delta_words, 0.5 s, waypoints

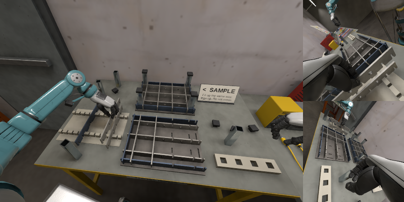R 434 381 217, 0 100 1, -66 -1 75, 13, tips 15 33 124, 21 61 125, 5 60 125. L -200 487 402, 5 100 0, -99 5 11, 0, tips 15 -39 124, 22 -53 126, 4 -54 125. Base. Head 18 44. Camera 607, 0 70 72, 100 0 0

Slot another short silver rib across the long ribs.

R right 0 close 1t499500500i499499500 L right 185 up 1 near 51 tipaway 0t502482493i498514494m501507497
